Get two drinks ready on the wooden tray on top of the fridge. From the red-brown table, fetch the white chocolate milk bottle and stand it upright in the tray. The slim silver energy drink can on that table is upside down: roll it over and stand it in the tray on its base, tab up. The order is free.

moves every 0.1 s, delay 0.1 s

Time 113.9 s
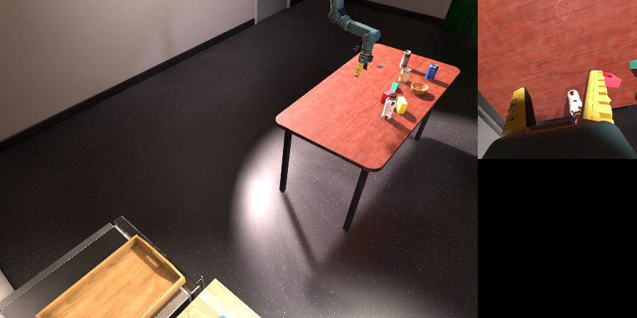C544 R697792756500600500566500575092e660722820

hold
B500501503
B500505510
B500511519
B500517529
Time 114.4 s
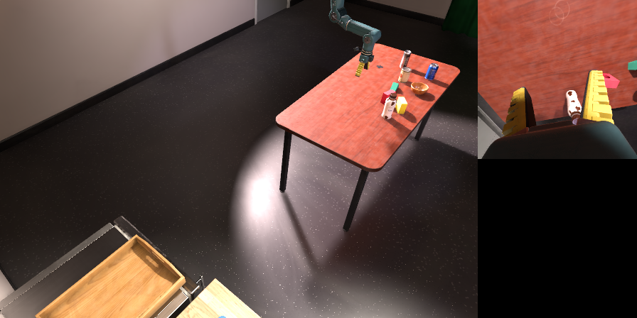C544 R700792758500600500565500576092e660722821

B501522538
B502527547
B503532554
B505536561
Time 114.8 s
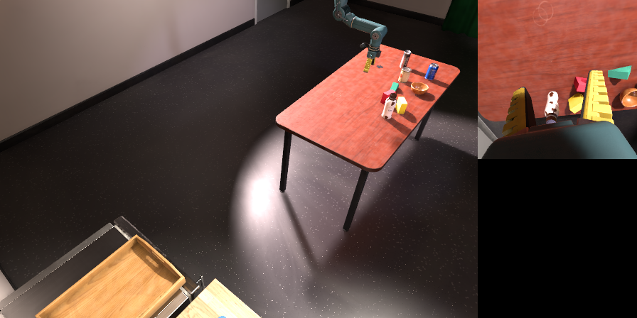C544 R716791774500600500554500584092e668722830

B507540567
B509543571
B513544575
B516545577
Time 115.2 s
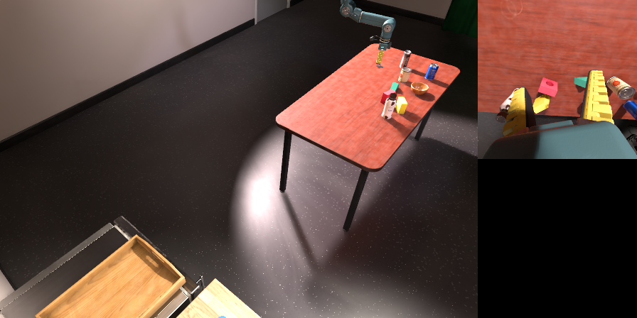C544 R742792802500600500535500594092e682722846

B518545578
B522544578
B524541577
B525538575
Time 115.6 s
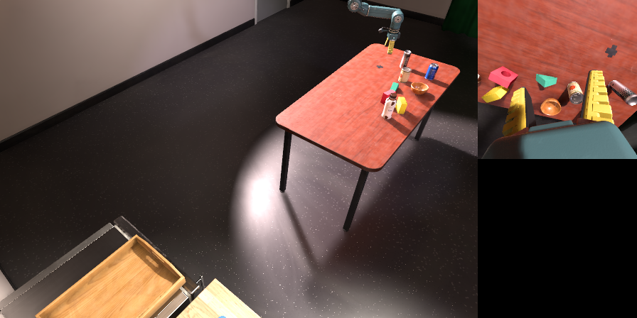C544 R768791838500600500512500599092e699722867

B526535571
B525531566
B524526560
B522521554
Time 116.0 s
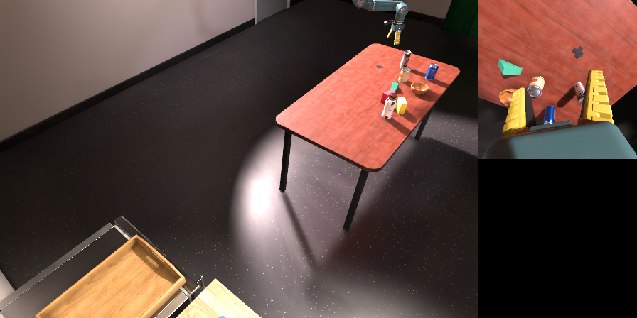C544 R786792872500600500490500600092e712722886

B520517546
B517513537
B512510528
B508506519
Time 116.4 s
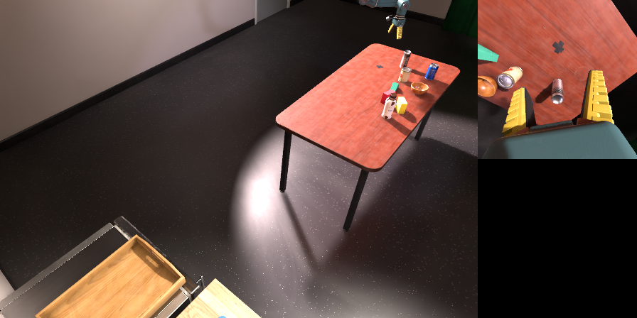C544 R795791892500600500477500597092e720722898

B504503510
hold
hold
hold
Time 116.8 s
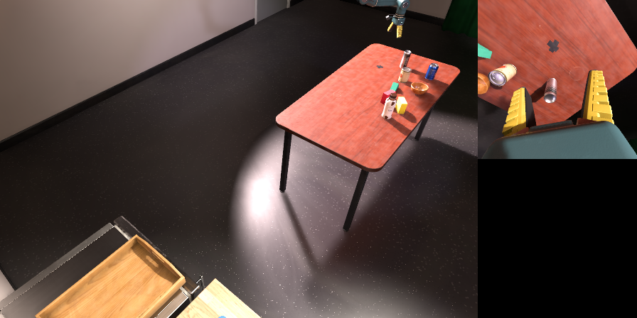C544 R796792896500600500474500597092e722722901

hold
hold
hold
R500499500e499505500
Re499510500
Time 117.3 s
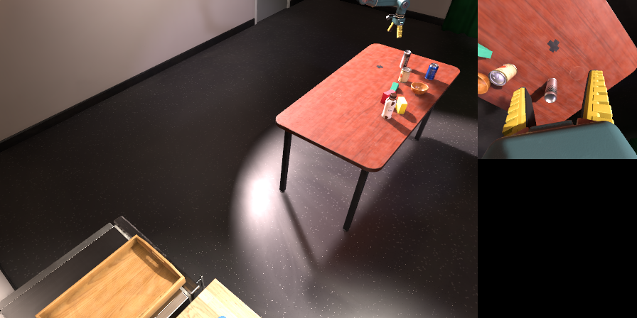C544 R796791896500600500474500597092e722722901

Re498512500
Re499514500
Re499516500
Re499518500
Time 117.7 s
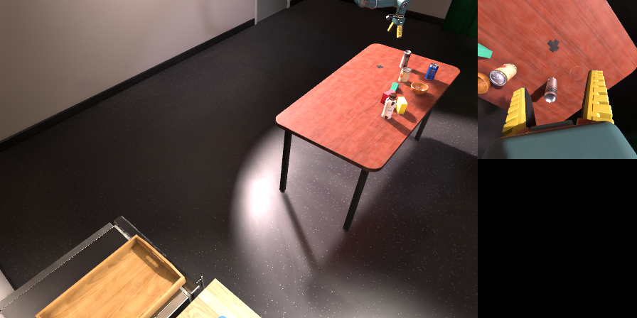C544 R796791896500600500474500597092e721727901

Re500519500
Re501520500
Re501520500
Re502520500
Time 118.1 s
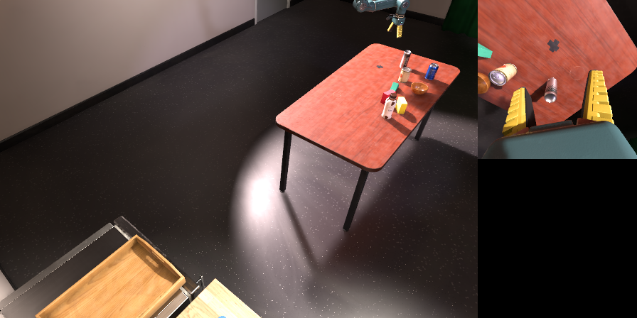C544 R796791896501600500474500597092e721735901

Re503520500
Re503519501
Re503517501
Re503514501
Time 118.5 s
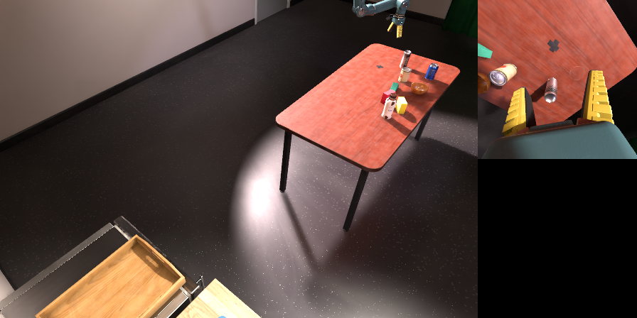C544 R796791896501600500474500597092e721744901

R500501500e503512501
Re503510501
Re502508500
hold
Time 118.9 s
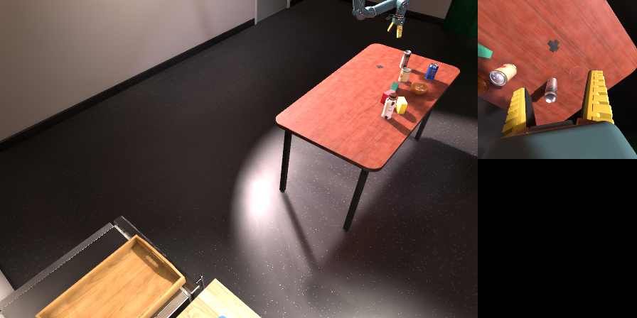C544 R796791896500600500474500597092e722750901

hold
hold
hold
hold
R503505500501503497500
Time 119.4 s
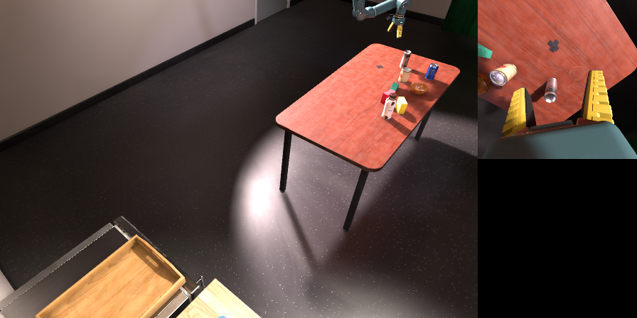C544 R796791896500600500474500597092e723751901

R507511499502505493500
R511516498502508489500
R514518497502510486500
R514520497502510485500
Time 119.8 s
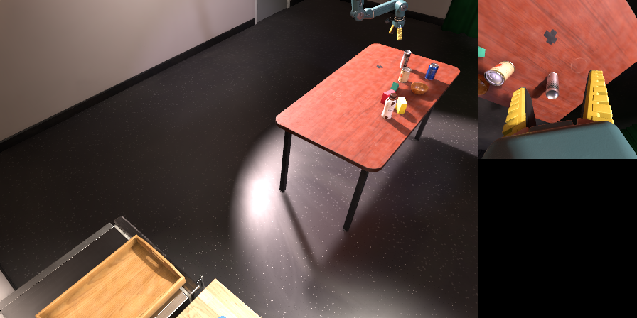C544 R800797896512599502484500599092e720752900

R515520497501511484500
R515520498501511484500
R514520497500510484500
R514520497499511484500
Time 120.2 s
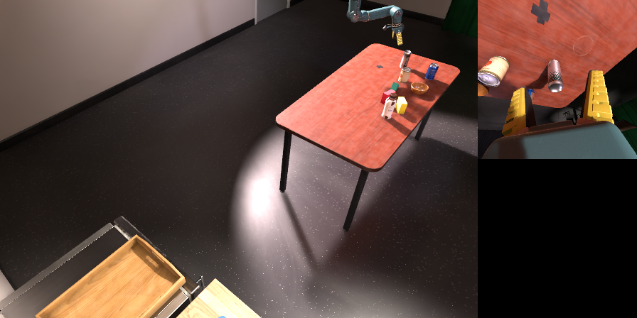C544 R806806894534594500500500600092e712753899

R515520497499511484500
R515520496498511484500
R514518496498510485500
R511515498498508487500
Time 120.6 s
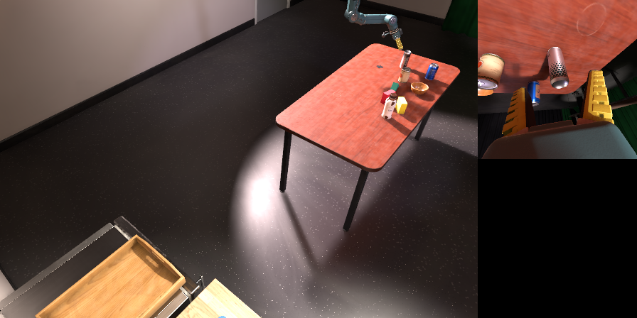C544 R813814893554584490517500599092e708754899

R508511499498506490500
R504506500
R502502500499501498500
hold
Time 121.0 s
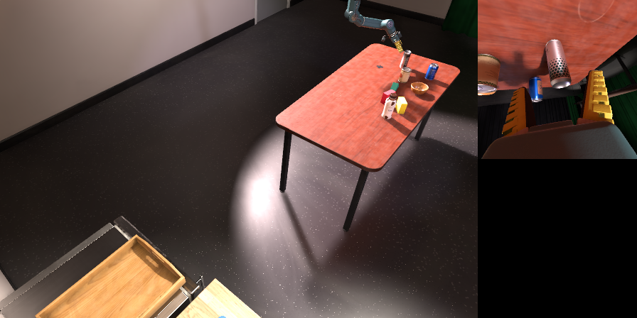C544 R816818892562577484524500597092e709753899

hold
hold
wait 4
R505507499501500500500
R511515498
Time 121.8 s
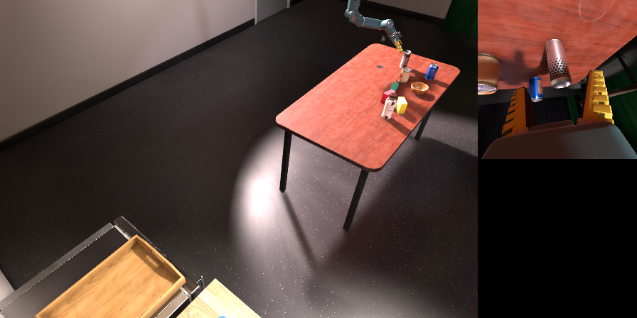C544 R816818892562577484525501597092e709753899

R517521496
R519525496
R520525496500500499500
R518523495
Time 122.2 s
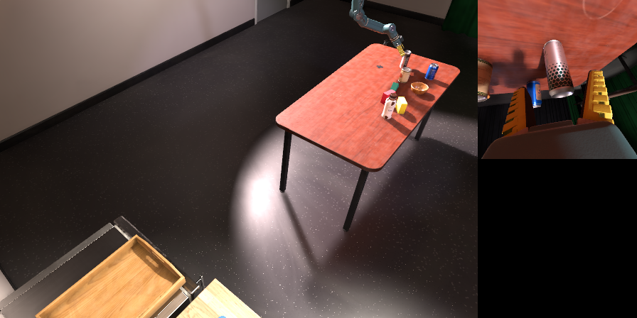C544 R823827891562577484525500597092e719752901

R515518495e534490501
R512514497
R508511498
R505507500
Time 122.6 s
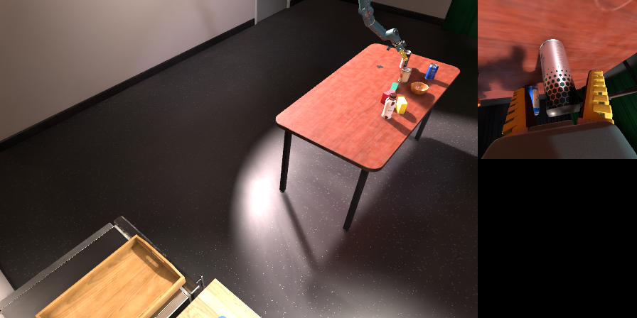C544 R830836889563576484525500597092e735747902

hold
hold
hold
R500500500500500500460
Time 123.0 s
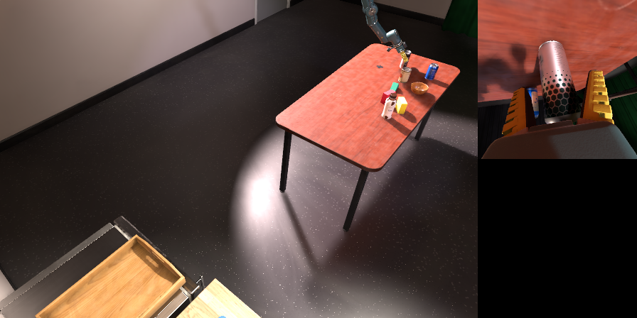C544 R831838889563576484525500597092e740745901

R500500500500500500460
R500500500500500500460
R500500500500500500460
R500500500500500500460
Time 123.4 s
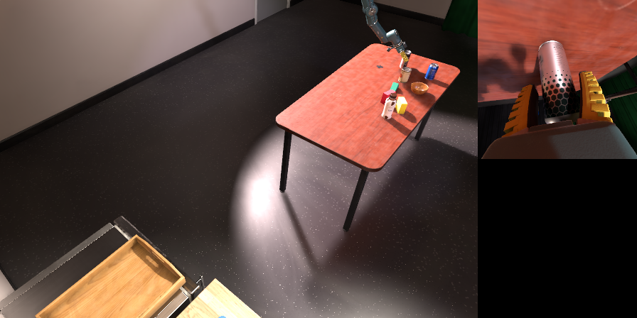C544 R831838889563576484525500597073e740745901

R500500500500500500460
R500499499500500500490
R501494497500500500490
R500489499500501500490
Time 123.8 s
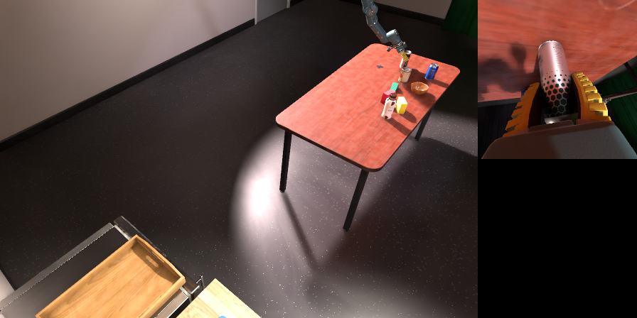C544 R831837889563576484525500597050e739745901

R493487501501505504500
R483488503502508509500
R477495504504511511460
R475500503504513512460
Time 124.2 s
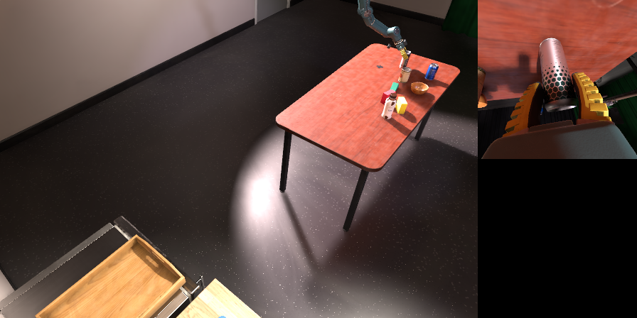C544 R829833888559579483529499596054e731749902

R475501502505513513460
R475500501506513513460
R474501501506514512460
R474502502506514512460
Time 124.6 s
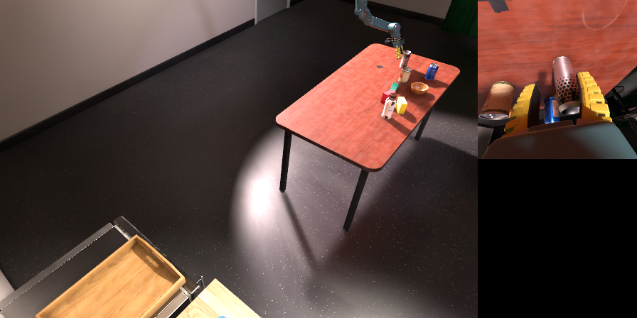C544 R817832890538590480548499587067e726750903

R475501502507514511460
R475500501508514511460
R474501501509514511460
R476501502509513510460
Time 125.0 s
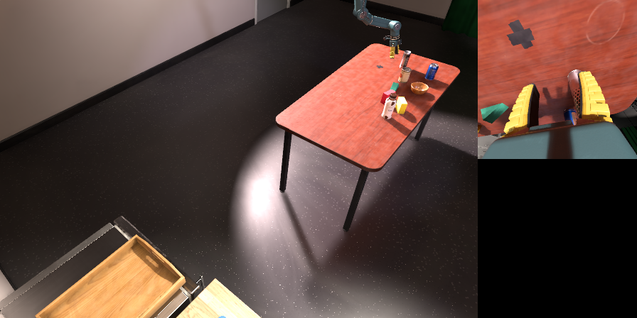C544 R805833891519597485566499576065e724751902

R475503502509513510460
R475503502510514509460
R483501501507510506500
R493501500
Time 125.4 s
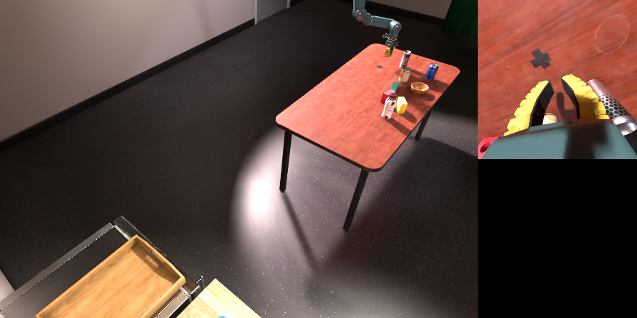C544 R794833892503600498580499560012e722752900

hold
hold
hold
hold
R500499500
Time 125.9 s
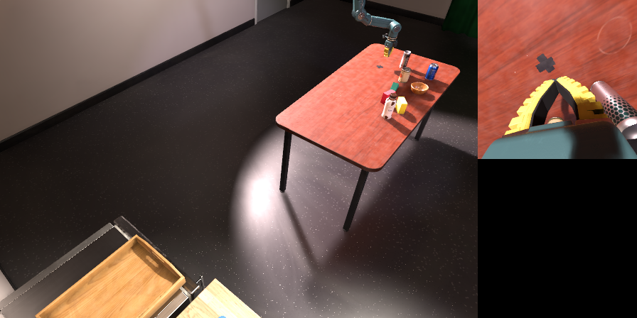C544 R793834892501600500582499558000e721752900

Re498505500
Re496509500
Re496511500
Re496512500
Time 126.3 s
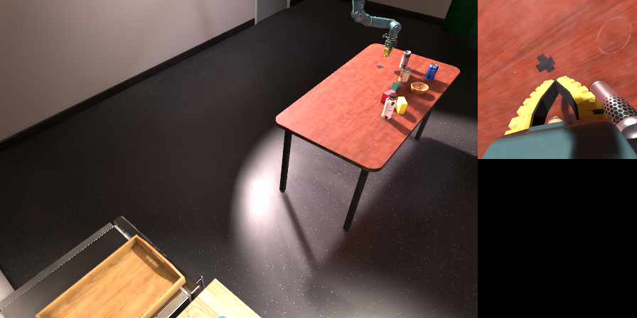C544 R793834892501600500582499558000e721754900

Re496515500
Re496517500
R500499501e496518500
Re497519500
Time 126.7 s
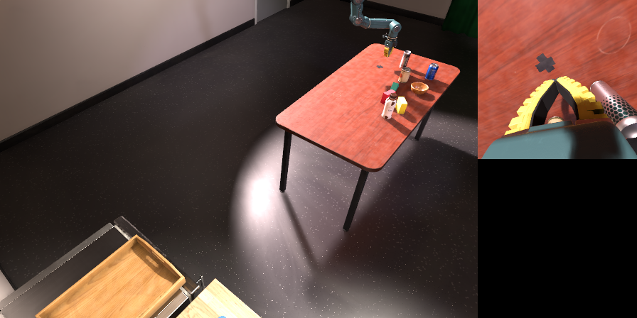C544 R793833893501600500582499558000e719760900

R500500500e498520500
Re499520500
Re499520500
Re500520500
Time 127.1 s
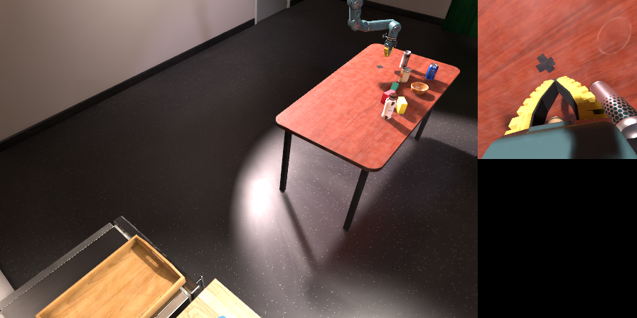C544 R792833893501600500582499558000e717769900

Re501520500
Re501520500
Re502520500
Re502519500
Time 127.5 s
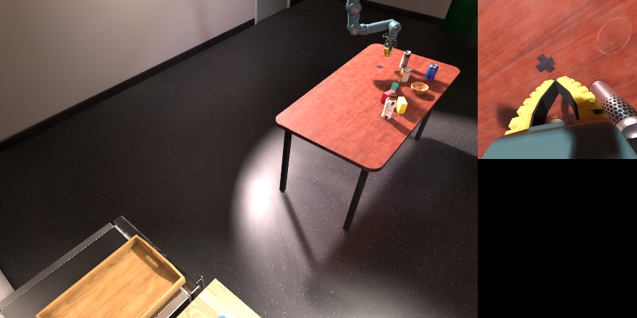C544 R792833893501600500582499558000e717778900

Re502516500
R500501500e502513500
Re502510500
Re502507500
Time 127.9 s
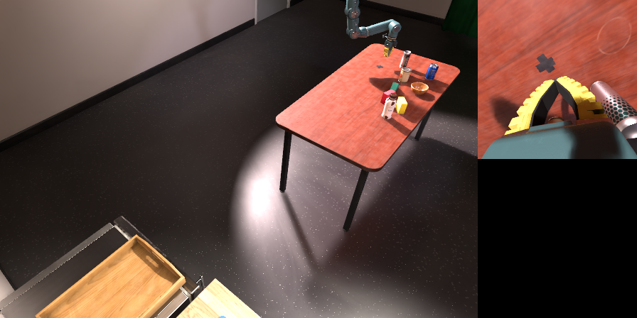C544 R792834893501600500582499558000e718786900

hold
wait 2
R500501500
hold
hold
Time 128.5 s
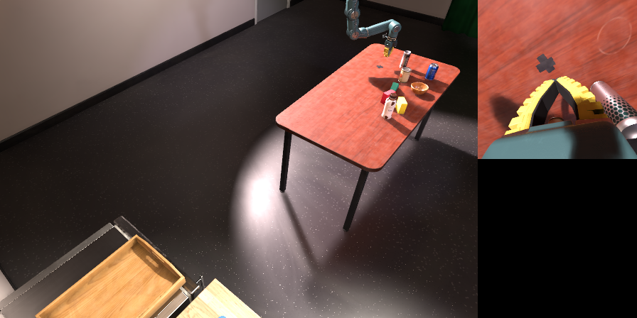C544 R792834893501600500582499558000e718787900

R506497502497501498540
R514494504492502495540
R521490506489503493540
R524488507487504491540
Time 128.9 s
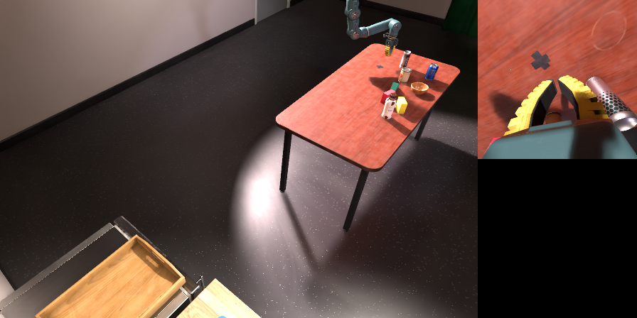C544 R797832894506599492583500556013e719787901

R527487508485504490540
R527487508485504491540
R527486508485504491540
R526486508485504491532
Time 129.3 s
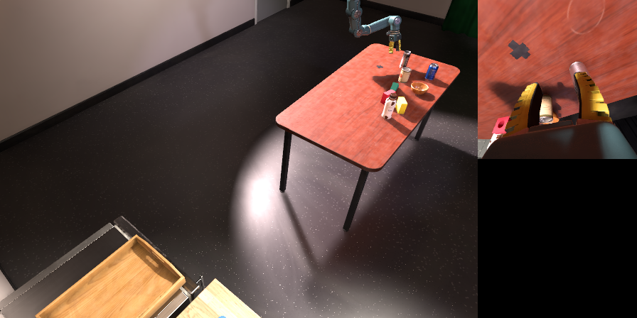C544 R807827897516595472586500551060e725785905

R526487508485504491500
R526487507485504491500
R521489506487503493500
R514492505491502495500
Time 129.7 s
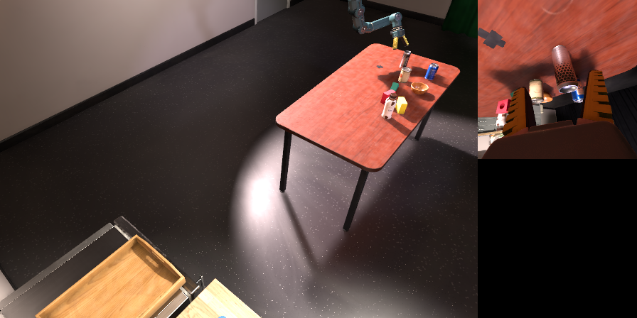C544 R820820900526581448589500545092e733782911

R507496502495501497500
R502499500
hold
hold
R503508495
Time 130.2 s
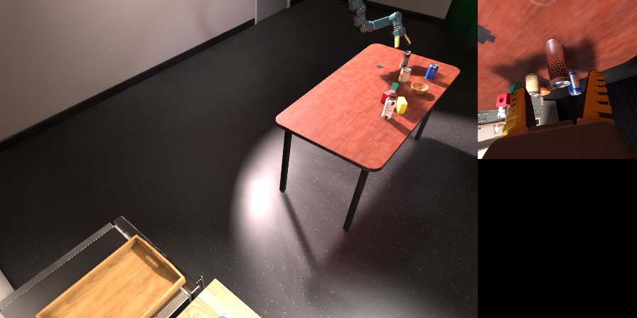C544 R823818901528577442590500543092e736780914

R506516490
R509522484
R511525481
R510525481
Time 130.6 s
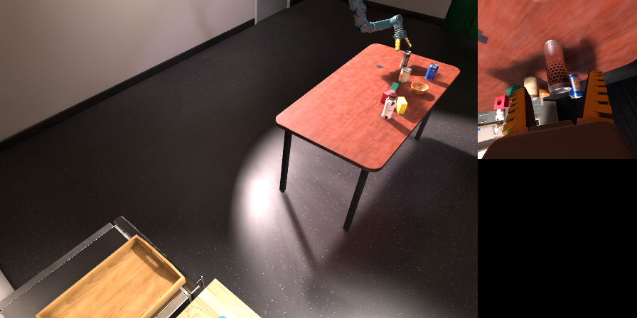C544 R825824897528577442590500543092e738779913

R509524483
R507519485
R506515488
R504510493
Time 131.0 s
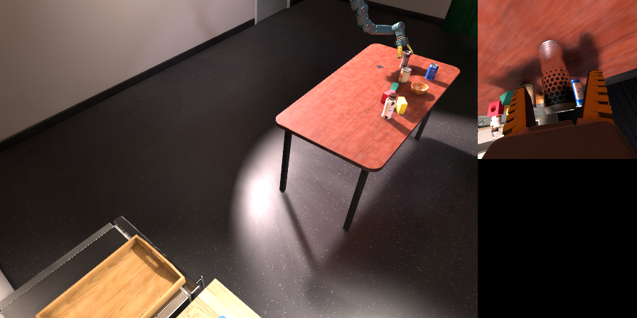C544 R829835889527577442590500543092e742777911

R502506496
R501503498
hold
hold
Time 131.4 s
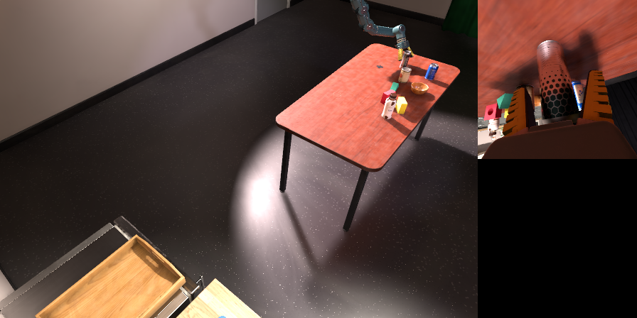C544 R830838887528577442590500543092e743777911

R500500500500500500460
R500500500500500500460
R500500500500500500460
R500500500500500500460
R500500500500500500460
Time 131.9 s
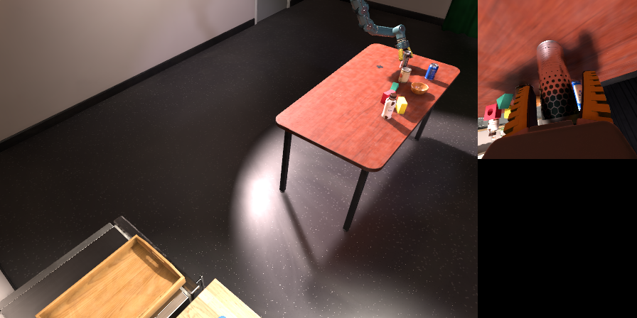C544 R830838887528577442590500544074e743777910

R500500500500500500460
R500500500500500500460
R500500500500500500490
R500499500500500500490
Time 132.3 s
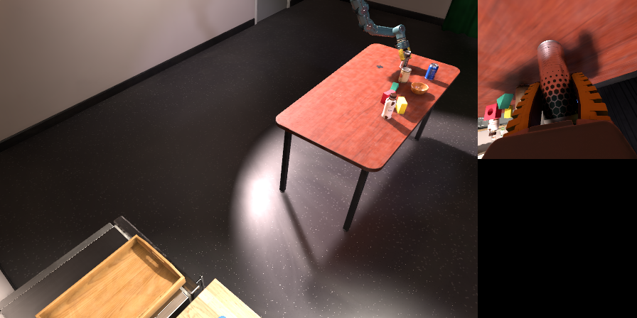C544 R830838887528577442590500543049e743777910

R500495500500500500490
R500490501501501500500
R498487504505502502500
R494486507510502505500
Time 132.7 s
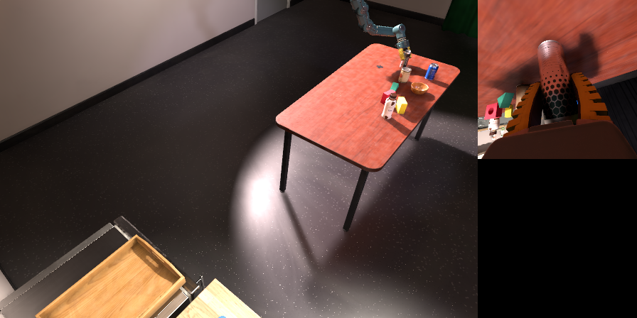C544 R830836887528577443590500543048e742777910

R490492508514503507500
R489497510515503507500
R489500511516503507500
R489500511516504507500
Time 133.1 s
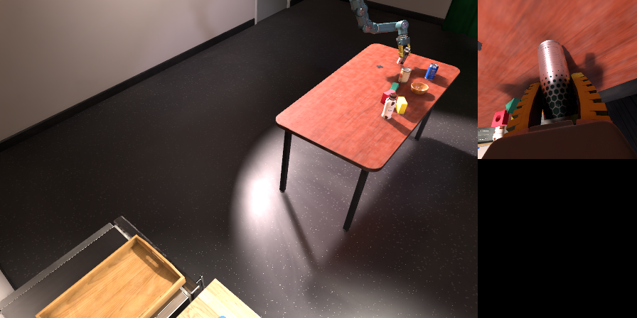C544 R826833891519589457592500540048e741778909

R490500510516504507500
R489500510516503507500
R489500510517503506500
R489502510517504506500
